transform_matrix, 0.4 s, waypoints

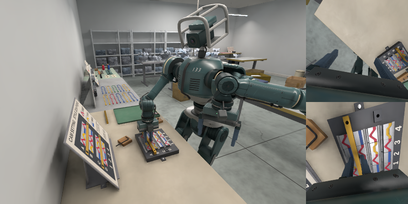R 401 11 50, -1 0 -100, -98 18 1, 21. L 297 349 232, 0 0 -100, 39 -92 0, 110. Base. Camera 752 634 574, -49 -79 -38, -85 53 0
right matrix: -0.175 -0.984 -0.006 0.401 -0.984 0.175 0.005 0.011 -0.004 0.006 -1.000 0.050; gripper: 0.021
left matrix: 0.919 0.394 0.005 0.297 0.394 -0.919 0.000 0.349 0.004 0.002 -1.000 0.232; gripper: 0.110
base: 0.000 0.000 0.000

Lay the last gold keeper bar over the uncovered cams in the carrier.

right matrix: -0.179 -0.984 0.003 0.403 -0.984 0.179 0.004 0.007 -0.004 -0.002 -1.000 0.077
